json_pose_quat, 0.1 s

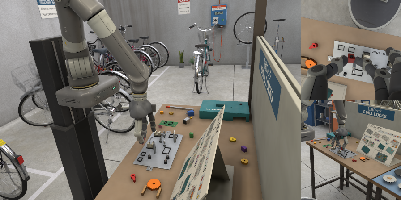R 415 -76 93, -1 -10 -100, -27 96 -9, 14, tips 0 -19 175, 30 95 176, 0 18 178, -30 95 176. Base. Camera 874 -759 599, -47 80 -38, 88 47 -10
{"arm": {"position": [0.415, -0.076, 0.093], "rotation": [0.011, 0.136, -0.989, 0.048], "gripper": 0.014, "thumb": [0.000, -0.019, 0.175], "index": [0.030, 0.095, 0.176], "middle": [0.000, 0.018, 0.178], "ring": [-0.030, 0.095, 0.176]}, "base": [0.000, 0.000, 0.000]}

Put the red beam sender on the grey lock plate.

{"arm": {"position": [0.414, -0.077, 0.059], "rotation": [0.015, 0.136, -0.989, 0.050], "gripper": 0.001, "thumb": [0.000, -0.015, 0.174], "middle": [0.000, 0.010, 0.175]}}
